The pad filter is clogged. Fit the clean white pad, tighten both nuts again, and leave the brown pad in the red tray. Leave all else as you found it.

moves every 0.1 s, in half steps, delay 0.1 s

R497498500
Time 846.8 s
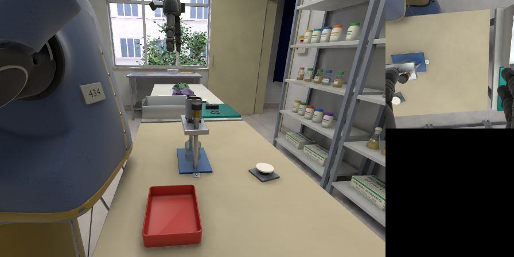C520 R481495468499600500503500600152t500408677i515590678m485590678e509400360

B495500496
B484500487
B469501477
B456501467
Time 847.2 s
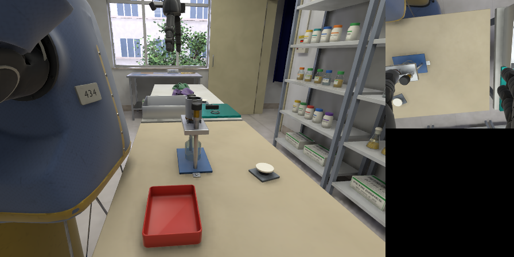C520 R478495465499600500507500600152t500408677i515590678m485590678e501400357

B449502461
B447502459
B449501461
B457501467
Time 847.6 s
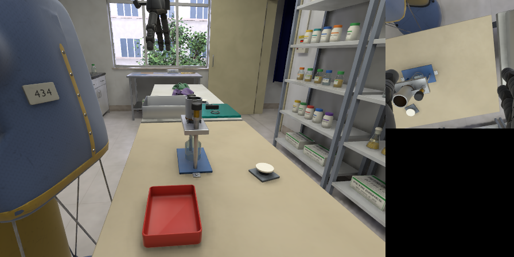C520 R465494458500600501518500598152t500408677i515590678m485590678e476400347

B470501477
B485500489
hold
hold
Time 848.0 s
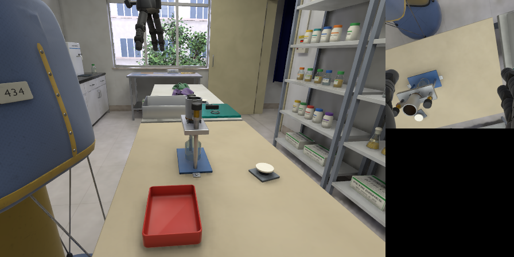C520 R461495456500600500523500597152t500408677i515590678m485590678e467401345

hold
hold
hold
hold
